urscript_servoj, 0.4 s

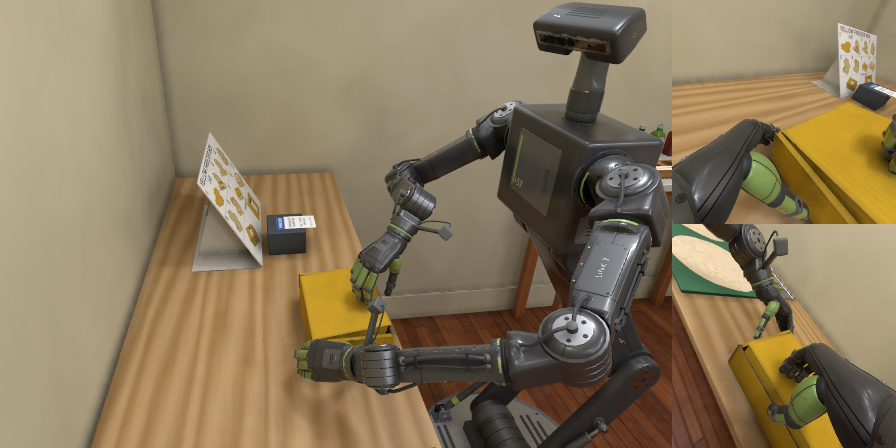R joints 51 21 -71 114 25 -78 51, 435 38 911, 7 5 -100, 86 50 8, 47, tips 15 16 125, 21 79 126, 4 78 125, -13 78 122, -28 80 109. L joints 57 44 -78 70 129 -34 -15, 554 147 852, -22 -68 -70, -95 31 0, 96, tips 15 12 123, 21 -106 124, 4 -107 125, -13 -107 122, -28 -104 102. Torso joints 454. Base. Camera 686 914 1565, -15 -87 -47, -99 16 2
servoj([0.8945, 0.3722, -1.2405, 1.9907, 0.4407, -1.3698, 0.8835]) # right
rq_move(129) # right
set_thumb([0.015, 0.016, 0.125]) # right
set_index([0.021, 0.079, 0.126]) # right
set_middle([0.004, 0.078, 0.125]) # right
set_ring([-0.013, 0.078, 0.122]) # right
set_little([-0.028, 0.080, 0.109]) # right
servoj([0.9882, 0.7684, -1.3665, 1.2177, 2.2469, -0.5984, -0.2550]) # left
rq_move(0) # left
set_thumb([0.015, 0.012, 0.123]) # left
set_index([0.021, -0.106, 0.124]) # left
set_middle([0.004, -0.107, 0.125]) # left
set_ring([-0.013, -0.107, 0.122]) # left
set_little([-0.028, -0.104, 0.102]) # left
set_torso([0.454])
set_base([0.000, 0.000, 0.0000])

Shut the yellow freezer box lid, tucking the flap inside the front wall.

servoj([0.9109, 0.3268, -1.2456, 1.9034, 0.5343, -1.4168, 0.8462]) # right
rq_move(131) # right
set_index([0.021, 0.078, 0.125]) # right
servoj([0.9884, 0.7693, -1.3670, 1.2198, 2.2464, -0.5973, -0.2540]) # left
set_middle([0.004, -0.106, 0.126]) # left
set_base([0.000, 0.000, 0.0002])
